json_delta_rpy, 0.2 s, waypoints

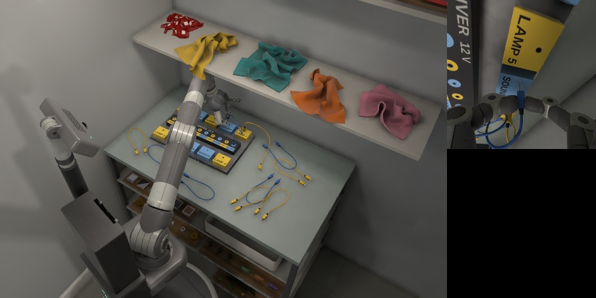R 733 294 66, 24 -34 -91, 86 51 4, 6, tips 0 -16 156, 30 126 155, 0 13 159, -30 126 156. Base. Camera -233 -691 1381, 46 48 -74, 73 -69 0

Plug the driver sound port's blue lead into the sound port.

{"arm": {"position": {"x": 3.9, "y": -8.2, "z": 7.5}, "rotation": {"roll": -15.3, "pitch": -8.8, "yaw": 3.7}, "grip": 0.00, "thumb": {"thumb_x": 0.0, "thumb_y": 4.8, "thumb_z": -2.0}, "index": {"index_x": 0.0, "index_y": 0.1, "index_z": -0.1}, "middle": {"middle_x": 0.0, "middle_y": -8.3, "middle_z": -4.5}, "ring": {"ring_x": 0.0, "ring_y": 0.5, "ring_z": 0.3}}}
